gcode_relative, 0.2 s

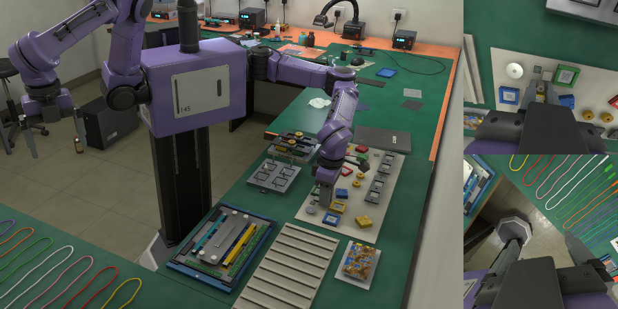R 365 -459 1090, 0 0 -100, 0 -100 0, 94. L 555 184 822, 0 0 -100, -55 83 0, 21. Base. Camera 1260 -489 1563, -75 40 -53, 47 88 -1

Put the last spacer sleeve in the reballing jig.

T2 G91 G1 X0.1 Y-0.1 Z-0.4 A0.0 B0.0 C0.0 S9.5
